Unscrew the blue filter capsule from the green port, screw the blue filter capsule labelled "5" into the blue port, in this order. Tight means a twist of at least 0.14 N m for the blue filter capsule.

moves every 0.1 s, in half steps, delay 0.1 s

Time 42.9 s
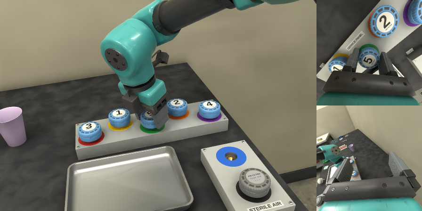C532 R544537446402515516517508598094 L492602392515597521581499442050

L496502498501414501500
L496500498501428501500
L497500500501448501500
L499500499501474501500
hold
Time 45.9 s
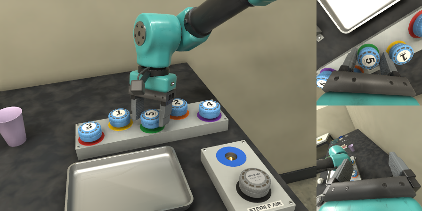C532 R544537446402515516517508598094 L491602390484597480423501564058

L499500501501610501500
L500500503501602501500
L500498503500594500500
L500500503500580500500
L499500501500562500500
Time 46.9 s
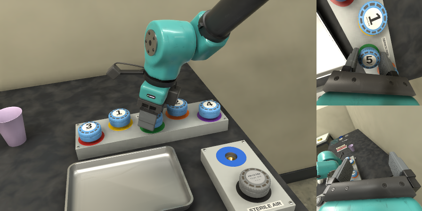C532 R544537446402515516517508598094 L490602391475597507527500596051

L500500497501416499490
L500500497501404499490
L501500499500394500500
L501500499501388499500
L501500499503386500500
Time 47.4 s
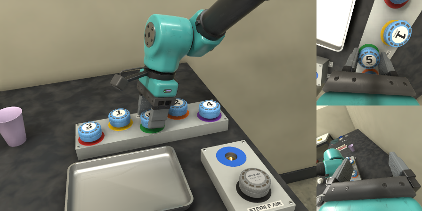C532 R544537446402515516517508598094 L490602391478597486448501585050

L501500499501386501500
L503500500501384501500
L503500500501386501500
L501500501501386501500
L501500501501388501500
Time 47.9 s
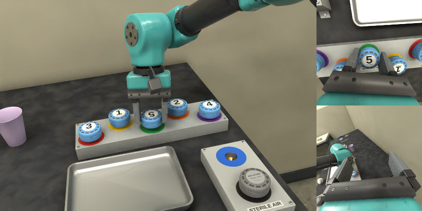C532 R544537446402515516518508598094 L491602390502596474400500493050

L503500503501386501500
L500500503501386501500
L500500503501386501500
L498500504501388501500
L498500504501388501500
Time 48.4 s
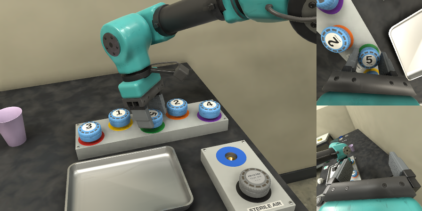C532 R544537446402515516517508598094 L492602391524596489461500408050

L497500503501388501500
L497500503501388501500
L496500504501392501500
L496500501501394501500
L496498501501396501500
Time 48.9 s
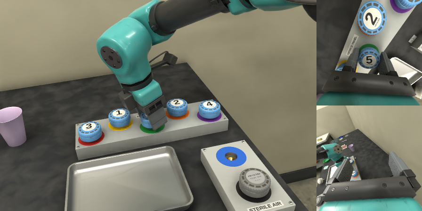C532 R544537446402515516517508598094 L492602392521596516561499421050

L494496500501402501500
L494496500501410501500
L496494498501420501500
L496494498501432501500
L497492500500454500500
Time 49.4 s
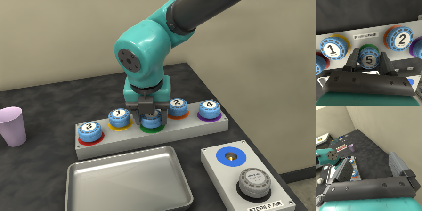C532 R544537446402515516517508598094 L491602392501597526600500498050

L499496499500480500500
hold
hold
hold
R500500500
L501496501
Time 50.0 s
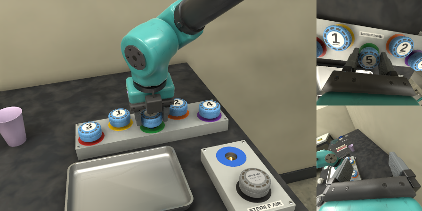C532 R544537446402515516517508598094 L491601392495597526598500519050

L500486500
L501470499
L512452492
L527442482
L544444466500502500500
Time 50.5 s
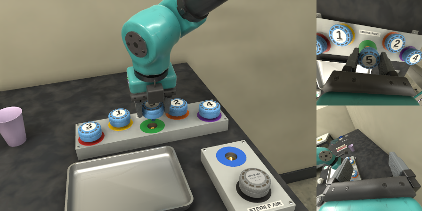C532 R544537446402515516517508598094 L493593391495597526598500519050

L562460453500504500500
L573474443500504500500
L577486442499504499500
L577498442499504499500
L575506443499504499500
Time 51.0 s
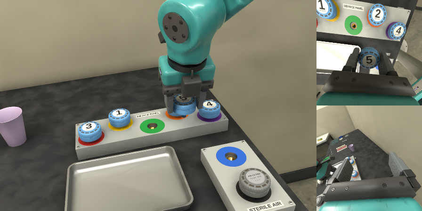C532 R544537446402515516517508598094 L513585375495597526599500516050

L574516442
L571524445500504500500
L556538458
L538546474
L519540486
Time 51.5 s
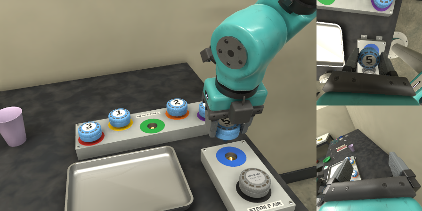C532 R544537446402515516517508598094 L529592363496597526599500513050

L507528493
L501516499
L500508500
hold
hold
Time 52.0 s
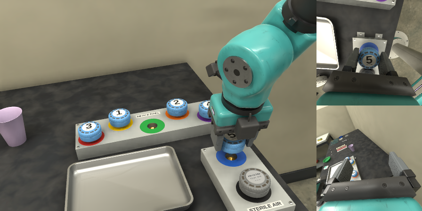C532 R544537446402515516517508598094 L531597362496597526599500513050

hold
L500508500
L503514500
L503518500
L500516500
L500514500
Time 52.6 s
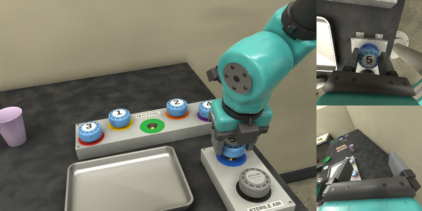C532 R544537446402515516517508598094 L531600362496597526599500513050

L500510500
L500508500
hold
L499508499
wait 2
L500506500500522500500
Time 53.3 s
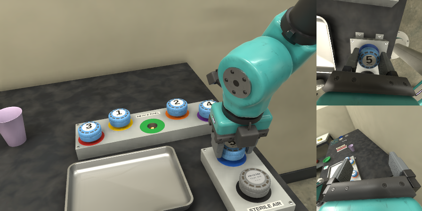C532 R544537446402515516517508598094 L531602362496597526599500513050

L501504499500546500500
L501502499500560500500
L501502499500568500500
L503502497499574501500
L503502497499584501500
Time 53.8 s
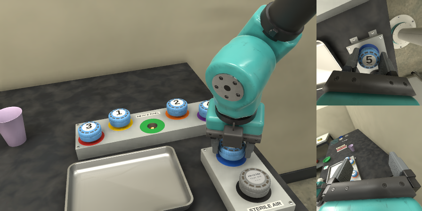C532 R544537446402515516517508598094 L532602362511597524591500458050

L503502497499594501500
L503502495499602501500
L503502495499608501500
L503502495499614501500
L502502493499618501500
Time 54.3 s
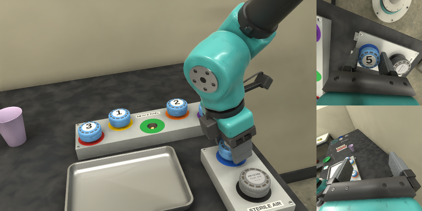C532 R544537446402515516518508598094 L533602361525597507526500404050

L500504494499618501500
L499504493499616501500
L498504494499618501500
L498504494499618501500
L496504496499614501500
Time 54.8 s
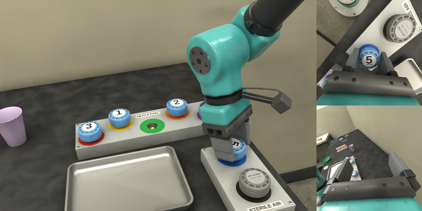C532 R544537446402515516517508598094 L532602360517597481425501433050

L496504496497616503500
L495504497497618503500
L495504497499618501500
L493502498499614501500
L494502500500614503500
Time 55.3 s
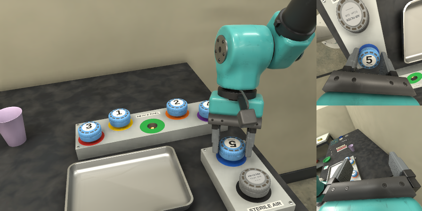C532 R544537446402515516517508598094 L531602360491597476407501536050

L496500501500618503500
L496500501500616503500
L497498503501616501500
L497496503500616500500
L499496501500596500500
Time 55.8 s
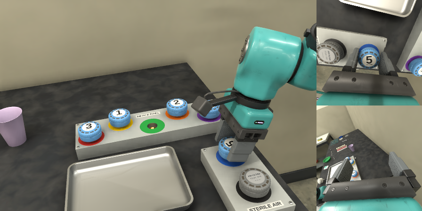C532 R544537446402515516517508598094 L530602361475597497490500600050

L499496501501560501500
L500496500501532501500
L500496500501520501500
L500494500500520500500
L500494500500520500500
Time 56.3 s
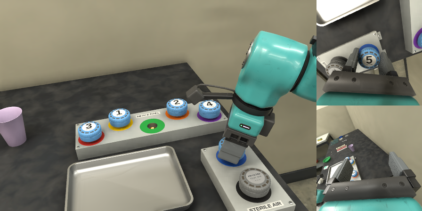C532 R544537446402515516517508598094 L531602361476597509535500594050

L500494500501514501500
hold
L499494499500502500500
hold
hold
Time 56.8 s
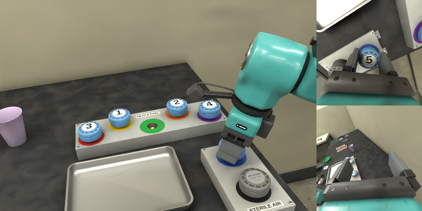C532 R544537446402515516517508598094 L531602361477597511544500590050

hold
L501496499500498500510
L501498499500494500508
L501498499500474500500
L501500499500450500500
L500500497500420500500
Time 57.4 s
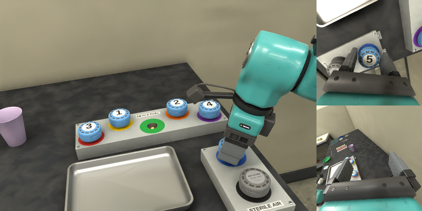C532 R544537446402515516517508598094 L531601361476597508530500595058

L500500497500396500500
L501500499500388500500
L503502497500388500500
L503502497500386500500
L503502497499384499500
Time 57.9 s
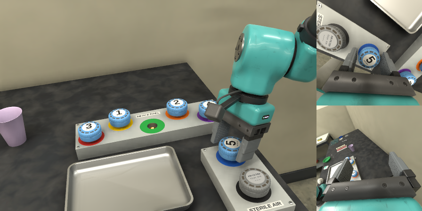C532 R544537446402515516518508598094 L531601360480597484436499577058

L503500497499386499500
L503500500499384499500
L504500502500386500500
L504502502500386500500
L503500500501388499500
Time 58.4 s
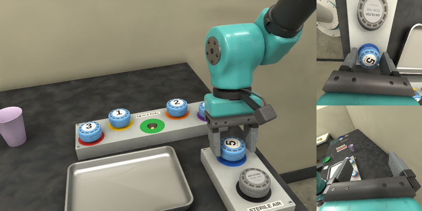C532 R544537446402515516518508598094 L532601360505597475402499478058

L501500501501388499500
L503500503500386497500
L503502503500388497500
L500500503500386500500
L500500503500386500500
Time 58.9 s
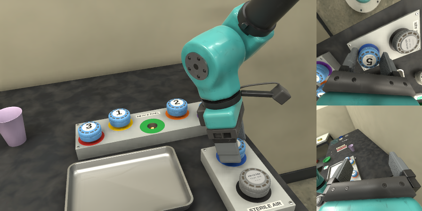C532 R544537446402515516517508598094 L533602361525597493473500404058

L500500503500384500500
L499500501501386499500
L499500501503390500500
L497498503500396500500
L499498501500406500500
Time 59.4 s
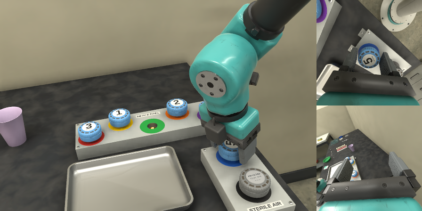C532 R544537446402515516517508598094 L532602362518597519572500431058

L497500500500418500500
L499500501500424500500
L499500501500432500500
L499500501501440501500
L500500500503460500500
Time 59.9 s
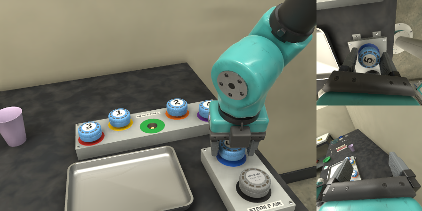C532 R544537446402515516517508598094 L531602362500597525600500499058

L500500500501482499460
L500500500500512500460
L500500500499540501460
L501500499499558501490
L501500499499568501490
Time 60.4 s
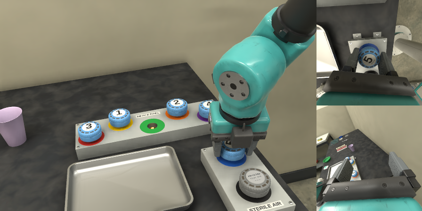C532 R544537446402515516517508598094 L532602362503597526600500492050

L501500499499572501490
L501500499499582501500
L501500499499594501500
L503500497500602503500
L503500497501610501500
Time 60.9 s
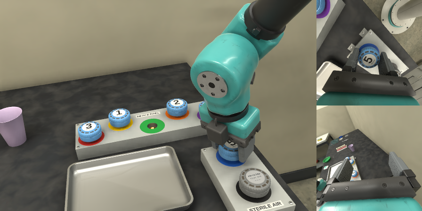C532 R544537446402515516518508598094 L532602362520597516563500423050

L502500496500612500500
L500500497500612500500
L500500497500614500500
L499500496500616500500
L499500496500614500500
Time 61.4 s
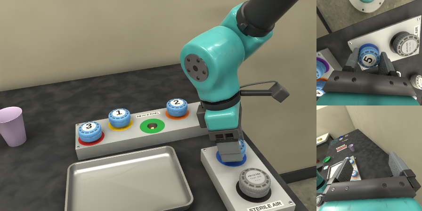C532 R544537446402515516517508598094 L532602361524597490462500407050

L497500497500614503500
L497500497499614501500
L496500498499612501500
L496500498499612501500
L497500500499614501500
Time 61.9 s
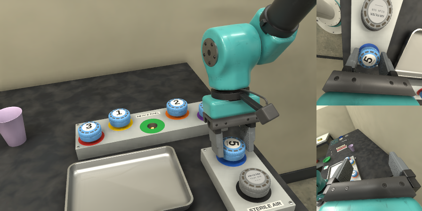C532 R544537446402515516517508598094 L532602360503597474400500491050

L497500500499614501500
L496500501500614500500
L496500501500614500500
L497500503501614501500
L497500503501616501500
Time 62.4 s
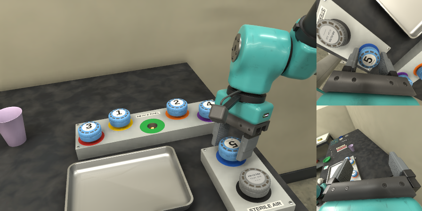C532 R544537446402515516517508598094 L531602361478597486446500584050

L500500503500614500500
L500500503500602500500
L501500501500580500500
L501500501500552500500
L500500500500524500500
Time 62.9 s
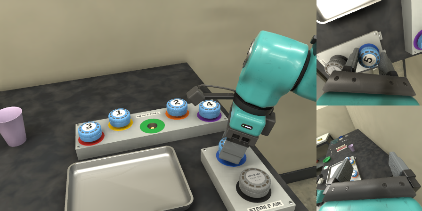C532 R544537446402515516517508598094 L531602361476597509534500594050

hold
hold
L500500500500498500510
L500498500500494500508
L500498500500474500500
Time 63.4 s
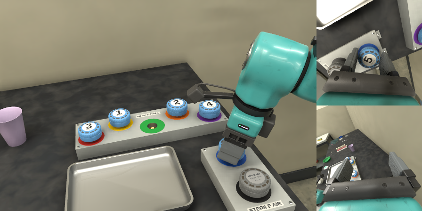C532 R544537446402515516517508598094 L531602361477597510539500592059

L499500499500450500500
L499500499500420500500
L500500497500398500500
L501500499500388500500
L503502497500386500500
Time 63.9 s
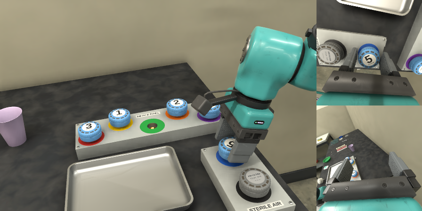C532 R544537446402515516518508598094 L531602361475597493472500596058

L503500497500386500500
L503500497499386499500
L504500499499388499500
L504502502500386500500
L503500500500386500500
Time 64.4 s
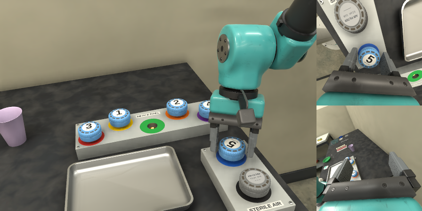C532 R544537446402515516518508598094 L532602360494597475402500520058

L503500500500386497500
L503500500500386497500
L503502503500386500500
L503502503500386500500
L501500501501388499500
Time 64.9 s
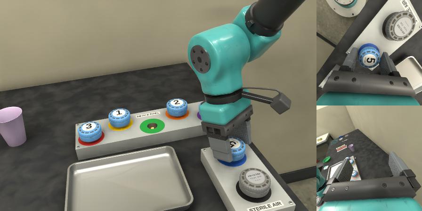C532 R544537446402515516517508598094 L532602361520597484437500422058

L500498503501388499500
L500500503500388500500
L500500503500390500500
L499500501501388499500
L499500501501390499500
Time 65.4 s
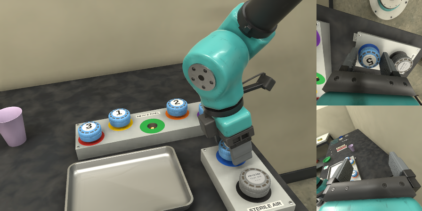C532 R544537446402515516517508598094 L532602361523597510539500408058

L497498503500396500500
L497498503500408500500
L497500500501418501500
L499500499501426501500
L500500500501432499500
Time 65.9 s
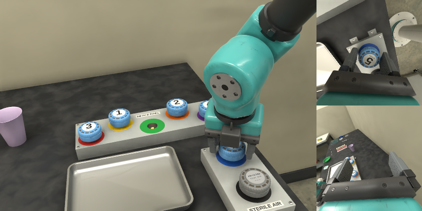C532 R544537446402515516517508598094 L532602362505597525598500480058

L499500501501440499500
L499500501500460500500
L500500500500482500460
L501500499500512500460
L500500500500538500460
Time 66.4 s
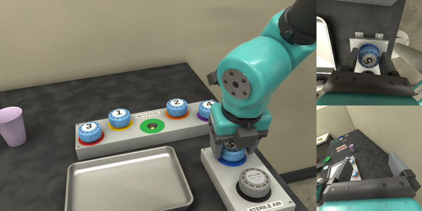C532 R544537446402515516517508598094 L532602362498597526600500510052

L501500501499558501490
L503500500499568501490
L503500500500572500490
L503500500500584500500
L501500499500594500500
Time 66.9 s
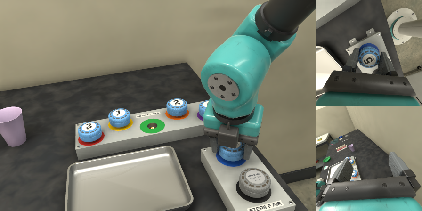C532 R544537446402515516518508598094 L532602362513597523588500453050

L501500499500604500500
L503500497499610501500
L503500497500614503500
L500500497500614500500
L500500497500616500500
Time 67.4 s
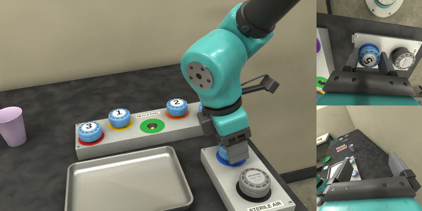C532 R544537446402515516518508598094 L532602361526597501505500400050

L500500497500614500500
L500500497500616500500
L497500497499614501500
L497500497499612501500
L497500497499612501500
